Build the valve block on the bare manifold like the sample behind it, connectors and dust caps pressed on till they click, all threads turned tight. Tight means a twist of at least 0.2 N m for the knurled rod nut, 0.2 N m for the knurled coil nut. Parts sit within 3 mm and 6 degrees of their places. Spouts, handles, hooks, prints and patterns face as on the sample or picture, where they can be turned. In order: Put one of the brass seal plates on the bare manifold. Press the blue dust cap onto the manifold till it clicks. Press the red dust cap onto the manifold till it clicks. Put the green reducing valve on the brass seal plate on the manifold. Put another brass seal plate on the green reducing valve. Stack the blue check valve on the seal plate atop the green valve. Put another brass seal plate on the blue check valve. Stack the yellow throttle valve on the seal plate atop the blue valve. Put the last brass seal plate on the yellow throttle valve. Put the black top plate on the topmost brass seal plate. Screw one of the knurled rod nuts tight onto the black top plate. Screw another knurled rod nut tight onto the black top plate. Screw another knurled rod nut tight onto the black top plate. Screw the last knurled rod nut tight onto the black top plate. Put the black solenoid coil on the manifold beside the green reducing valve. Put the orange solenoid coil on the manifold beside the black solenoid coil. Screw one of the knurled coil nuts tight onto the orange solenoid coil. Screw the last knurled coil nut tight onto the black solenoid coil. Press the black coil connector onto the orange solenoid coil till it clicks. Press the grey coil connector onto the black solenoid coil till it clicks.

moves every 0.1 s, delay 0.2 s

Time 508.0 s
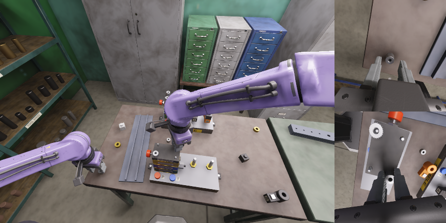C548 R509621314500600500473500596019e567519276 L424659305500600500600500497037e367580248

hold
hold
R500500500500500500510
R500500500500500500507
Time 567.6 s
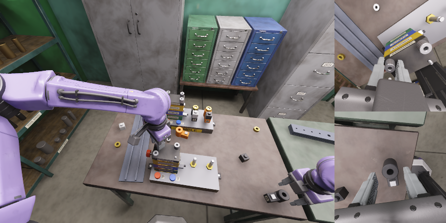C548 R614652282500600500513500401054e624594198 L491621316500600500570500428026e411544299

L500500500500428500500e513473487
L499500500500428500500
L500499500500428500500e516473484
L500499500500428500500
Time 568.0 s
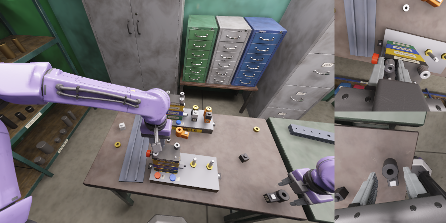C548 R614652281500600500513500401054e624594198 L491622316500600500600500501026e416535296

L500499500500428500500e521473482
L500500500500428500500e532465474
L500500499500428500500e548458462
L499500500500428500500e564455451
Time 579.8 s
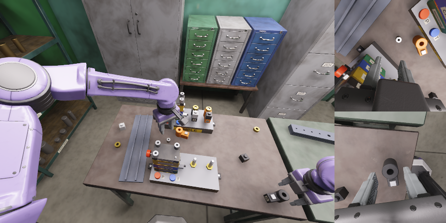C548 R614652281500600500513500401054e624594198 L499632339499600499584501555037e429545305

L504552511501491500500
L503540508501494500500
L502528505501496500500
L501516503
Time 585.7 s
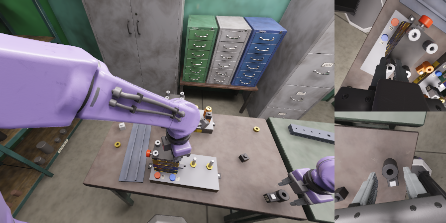C548 R614652282500600500513500401054e624594198 L507619303500600500472500596019e457509265

L500502500500545500500e483504521
L500502500500562500500
L500502500500570499500e468512537
L500502500500573499500e466516539
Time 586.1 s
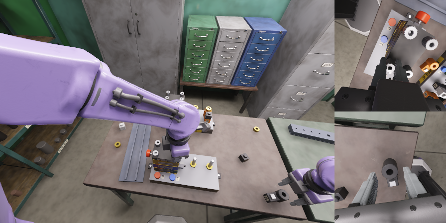C548 R614652282500600500513500401054e624594199 L507620304500600500492500600019e456510267

L500502500500573499500
L500502500500574500500e470522537
L500502500500574500500
L500502500500574500500
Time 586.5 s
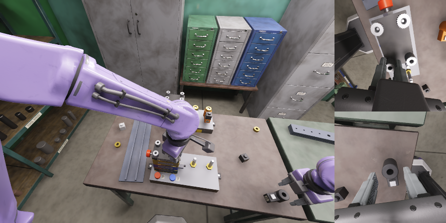C548 R614652282500600500513500401054e624594198 L507620303500600500565500576019e446514278

L500502500499574500500
L500502500499574500500
L500502500499574500500e479530528
L500502500499574500500
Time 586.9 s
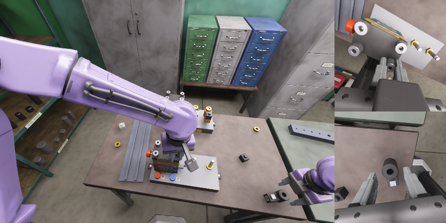C548 R614652282500600500513500401054e624594198 L507620303500600500600500505019e438521288

L500502500500574500500e481534526
L500502500500574500500
L500502500500573500500e485536523
L500502500500573500500
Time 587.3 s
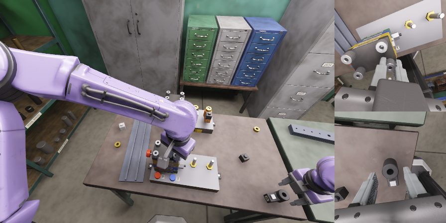C548 R614652281500600500513500401054e624594198 L507620303500600500572500430019e432530296

L500502500500574500500e488536519
L500502500500574500500
L500502500500574500500e492536515
L500502500500574500500
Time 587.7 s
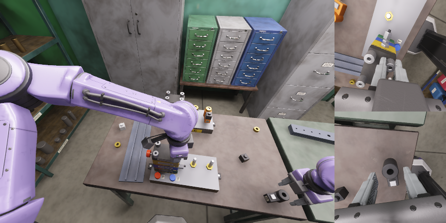C548 R614652281500600500513500401054e624594198 L507621303500600500499500400019e427540302

L500502500500574500500e494536512
L500502500500574500500
L500502500500574500500e497535509
L500502500500574500500
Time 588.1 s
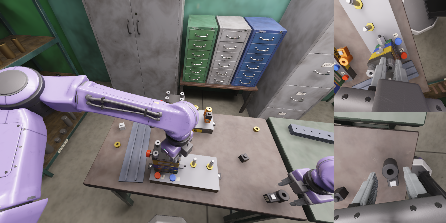C548 R614652281500600500513500401054e624594198 L507621303500600500426500433019e424551307

L500502500500574500500e499535507
L500502500500574500500
L500502500500573500500e501535505
L500502500500573500500
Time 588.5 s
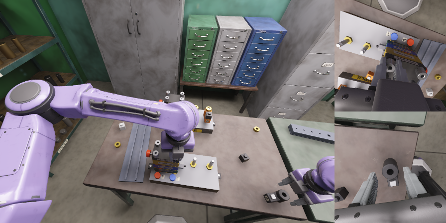C548 R614652281500600500513500401054e624594198 L507620303500600500400500509019e423561309

L500502500500574500500e502535503
L500502500500574500500
L500502500500574500500e504534501
L500501500500574500500
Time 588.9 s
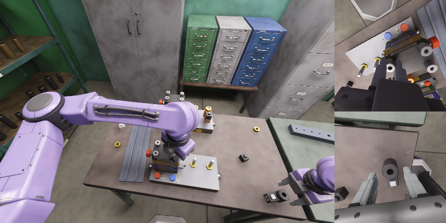C548 R614652281500600500513500401054e624594198 L507620303500600500438500578019e424571311

L500501500500574500500e507539498
L500501500500574500500
L500501500500573499500e507539495
L500501500500572500500e511541493
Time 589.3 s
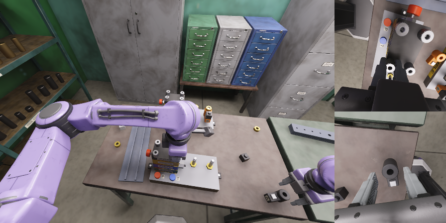C548 R614651281500600500513500401054e624594198 L507620303500600500515500599019e425580311

L499501500499568500500
L500501500500551500500
L500501500500530499500
hold
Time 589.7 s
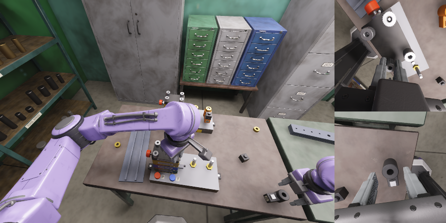C548 R614652281500600500513500401054e624594198 L507621303499600500581501558019e428594309

hold
hold
hold
L500501500499500499510
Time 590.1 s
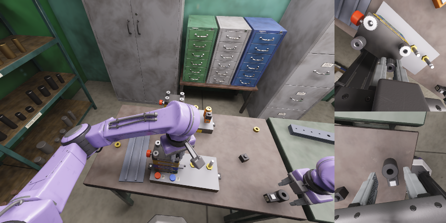C548 R614652282500600500513500401054e624594198 L507621303500600500594500535019e431601307

L500501500499500499507
hold
L500500500500500500500
L500500500500492500500
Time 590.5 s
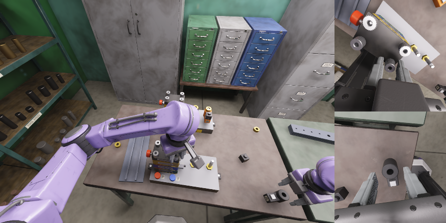C548 R614652282500600500513500401054e624594198 L507621303500600500594500535029e431601307

L500500500500471500500e496492503
L499500500500450500500
L499500501500435500500e492479506
L500500500500430500500
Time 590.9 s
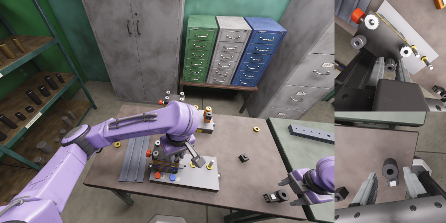C548 R614652282500600500513500401054e624594198 L507621303500600500590500544026e431601307

L500500500500428500500e491473506
L500500500500427500500
L500500500500427500500e493472504
L500499501500427500500
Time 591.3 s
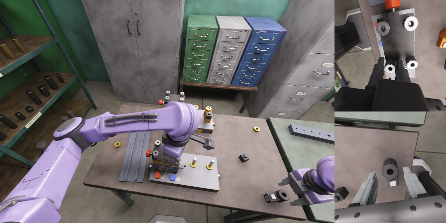C548 R614652282500600500513500401054e624594198 L507621303500600500536500593026e428593309

L500499500500427500500e492470503
L500499500500427500500
L500500500500427500500e494470501
L500499500500427500500
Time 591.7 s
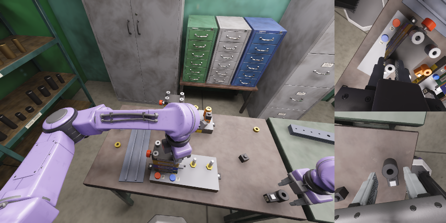C548 R614652282500600500513500401054e624594198 L507621303500600500457500590026e425583311

L499500500500427500500e495472499
L499500500500427500500
L499500500500428500500e498471497
L500500500500427500500
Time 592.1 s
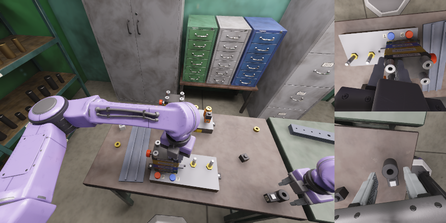C548 R614652281500600500513500401054e624594198 L507621303500600500405500530026e424573311

L500499500500427500500e500470495
L500499500500427500500
L500499500500427500500e502469493
L500500500500427500500
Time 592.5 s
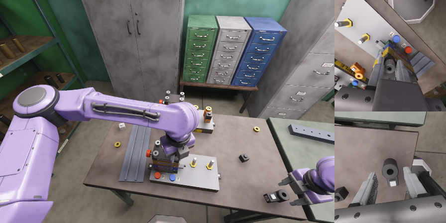C548 R614652282500600500513500401054e624594198 L507621303500600500413500451026e424562310

L500500500500427500500e504469491
L500500500500427500500
L500499501500427500500e505472490
L499499501500427500500
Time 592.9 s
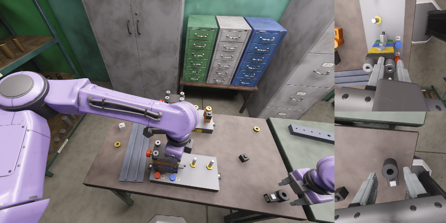C548 R614652282500600500513500401054e624594198 L507621303500600500477500403026e425552307

L500499500500427500500e507470487
L500500500500428500500
L500500500500427500500e510469483
L500500500500427500500
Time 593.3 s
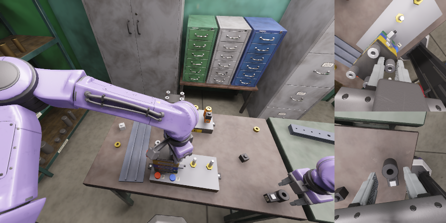C548 R614652281500600500513500401054e624594198 L507621303500600500555500417026e427542303

L500499500500427500500e513469480
L500499500500427500500
L499499500500427500500e516470476
L499500500500427500500
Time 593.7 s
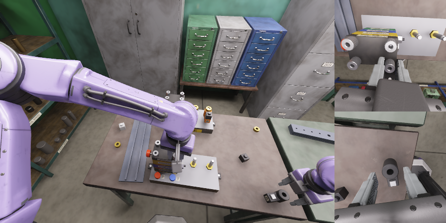C548 R614652282500600500513500401054e624594198 L507621303500600500599500483026e431531297

L500500500500427500500e520473473
L500500500500428500500
L500500500500428500500e532470460
L500500500500427500500e542469449
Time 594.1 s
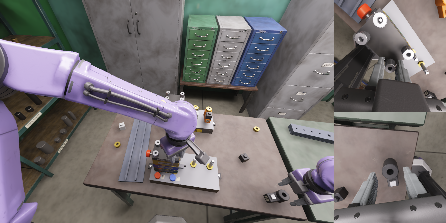C548 R614652282500600500513500401054e624594198 L507621303500600499580501561026e437522289

L500499500501427500500e548472443
L500499501501435500500e546481446
L500499502501457500500
hold
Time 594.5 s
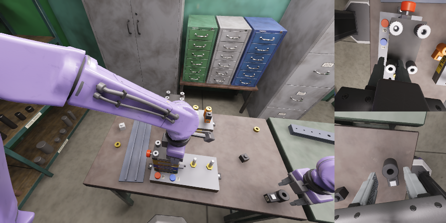C548 R614652281500600500513500401054e624594198 L507621303500600499510501599026e450512275

hold
L499500501500498500474
hold
hold
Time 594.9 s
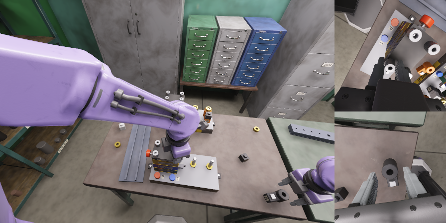C548 R614652282500600500513500401054e624594198 L507621303500600500473500596026e457510266

hold
hold
hold
L500500500500523500500
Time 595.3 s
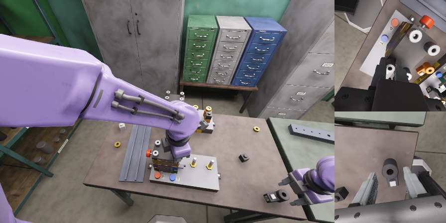C548 R614652282500600500513500401054e624594198 L507621303500600500472500596019e457510266

L500500500500546500500
L500500500500563500500
L500500500500570500500e471510532
L500500500500572500500
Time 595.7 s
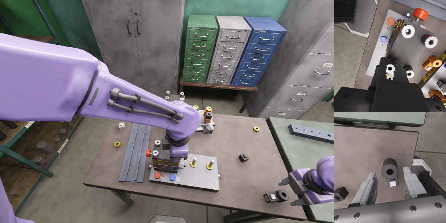C548 R614652282500600500513500401054e624594198 L507621303500600500501500600019e455510268

L500500500500573500500
L500500500499573500500e470520535
L500500500499572500500
L500500500499572500500e472525534
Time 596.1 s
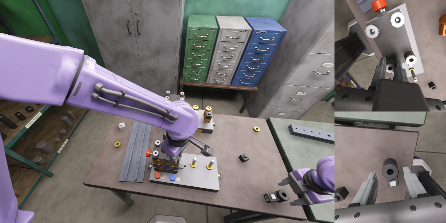C548 R614652281500600500513500401054e624594198 L507621303500600500573500569019e447513278

L500500500499572500500
L500500500499573500500e475529531
L500500500499573500500
L500500500499573500500e479533527
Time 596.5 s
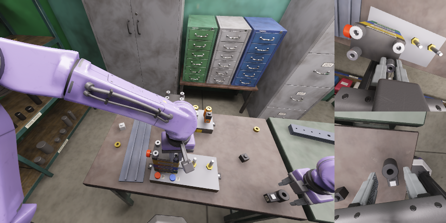C548 R614652281500600500513500401054e624594198 L507621303500600500600500494019e438521288

L500500500500573500500
L500500500500572500500e483534523
L500500500500572500500
L500500500499573500500e487534519
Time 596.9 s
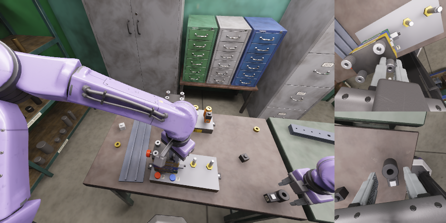C548 R614652281500600500513500401054e624594198 L507621303500600500564500423019e431531297

L500500500500573500500
L500500500500573500500e490534515
L500500500500573500500
L500500500500573500500e493535513
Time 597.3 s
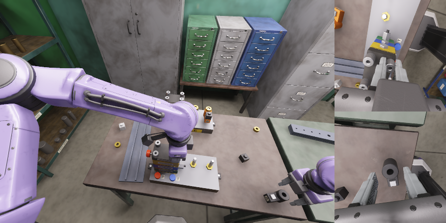C548 R614652281500600500513500401054e624594198 L507621303500600500487500401019e427541303

L500500500500573500500
L500500500500573500500e495533510
L500500500500573500500
L500500500500573500500e497532507
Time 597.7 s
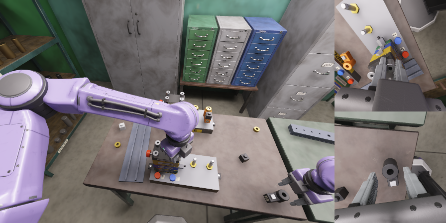C548 R614652281500600500513500401054e624594198 L507621303500600500419500442019e424552307

L500500500500573500500
L500500500500573500500e499532505
L500500500500573500500
L500500500500573500500e501532503
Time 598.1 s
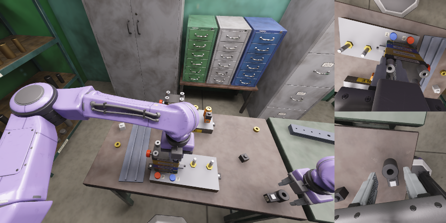C548 R614652281500600500513500401054e624594198 L507621303500600500402500519019e423562309

L500500500500573500500e502533503
L500500500500573500500
L500500500500573500500e504533500
L500500500500573500500
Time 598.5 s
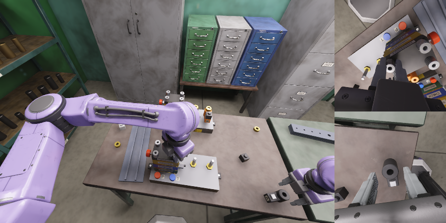C548 R614651281500600500513500401054e624594198 L507621303500600500447500585019e423572311

L500500500500573500500e507534498
L500500500500573500500
L500500500500572500500
L500500500500571500500e511537494
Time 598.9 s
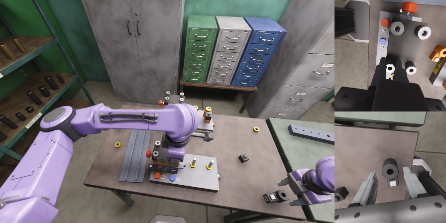C548 R614652282500600500513500401054e624594198 L507622303500600500526500597019e425583310

L499500500500567500500
L500500500500551500500
hold
hold
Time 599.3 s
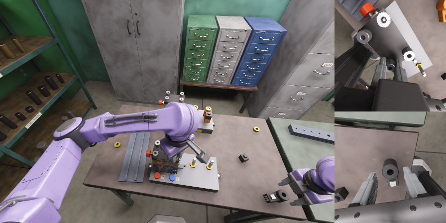C548 R614652281500600500513500401054e624594198 L507621303499600500586500551019e428594309

L500500500500504499500
hold
hold
hold
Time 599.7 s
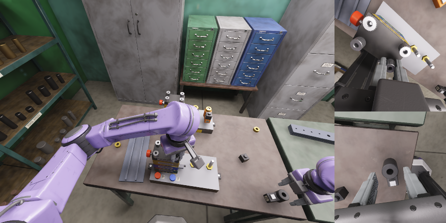C548 R614652282500600500513500401054e624594198 L507621303500600500594500535019e431601307

L500500500500500499510
L500500500500500500507
hold
hold
L500500500500491500500
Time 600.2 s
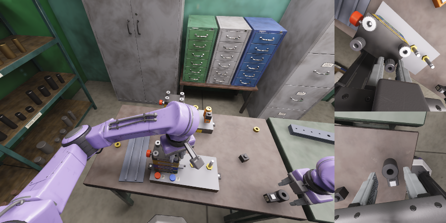C548 R614652282500600500513500401054e624594198 L507621303500600500594500535026e431602307

L500500500500471499500e497495502
L500500500500449499500
L499500500500435500500
L500499500499430500500e492476506
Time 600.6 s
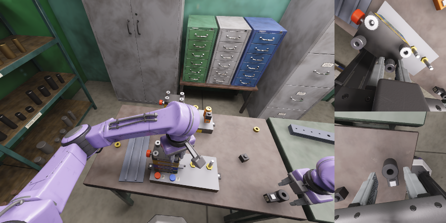C548 R614652282500600500513500401054e624594198 L507621303500600500590500544026e431601307

L500499500500428500500
L500500500500427499500
L500500500500427500500e490470505
L500500500500427499500
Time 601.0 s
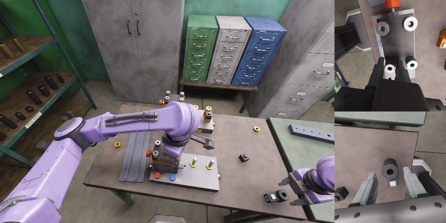C548 R614652281500600500513500401054e624594198 L507621303500600500536500593026e428593309

L500499500500427500500e493471503
L500499500500427500500
L500500500500427500500e495470501
L500500500500427500500
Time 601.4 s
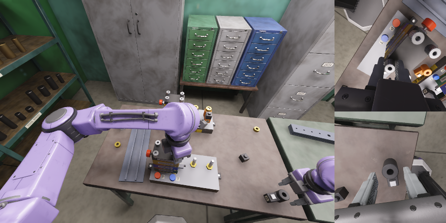C548 R614652282500600500513500401054e624594198 L507621303500600500457500590026e425583311

L500500500500428500500e496469499
L499499500500428500500e497470498
L499499500500427500500
L500499500500427500500e499469496
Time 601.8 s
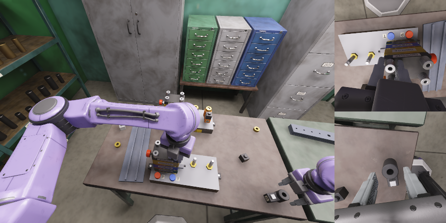C548 R614652282500600500513500401054e624594198 L507621303500600500405500530026e424573311

L500500500500427500500
L500500500500427500500e501472495
L500500500500427500500
L500500500500427500500e502471493
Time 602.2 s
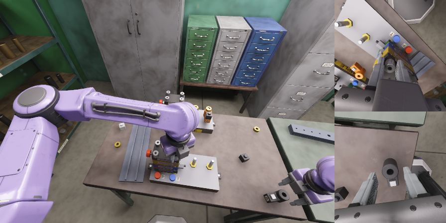C548 R614652282500600500513500401054e624594198 L507621303500600500413500451026e424562310

L500500500500427500500
L499499500500427500500e504470490
L500499500500427500500
L500499500500427500500e506470488
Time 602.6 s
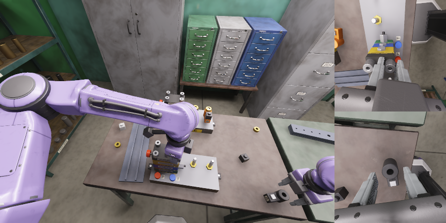C548 R614652281500600500513500401054e624594198 L507621303500600500476500403026e425553307

L500500500500427500500
L500500500500427500500e509469485
L499500500500427500500
L500499500500427499500e511469482
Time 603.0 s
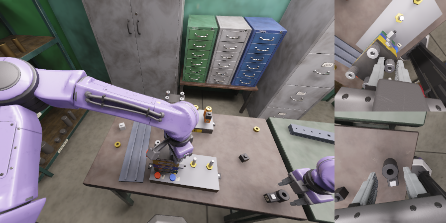C548 R614652282500600500513500401054e624594198 L507621303500600500555500416026e427542303

L500499500500427500500
L500500500500427500500e515470479
L499500501500427500500
L500500501500427500500e518472475
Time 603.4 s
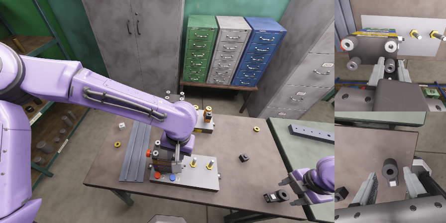C548 R614652282500600500513500401054e624594198 L507621303500600500599500483026e431532298

L500499500500428500500
L500499500500428500500
L500500500500427500500e533469459
L499500500500427500500e541469451
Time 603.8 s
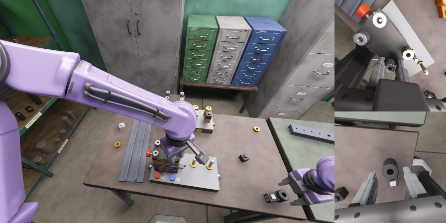C548 R614652282500600500513500401054e624594198 L507621303500600500580500560026e437522289

L500500500501427500500e547473444
L500499501501436500500e546480446
L500499501501457500500
hold
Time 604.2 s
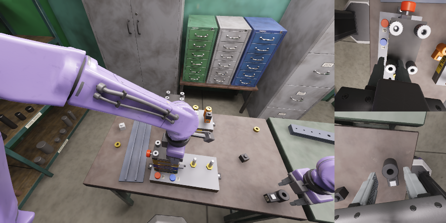C548 R614652281500600500513500401054e624594198 L507621303500600499510501599026e449512275

L500500501500492500500
L499500501500498500474
hold
hold
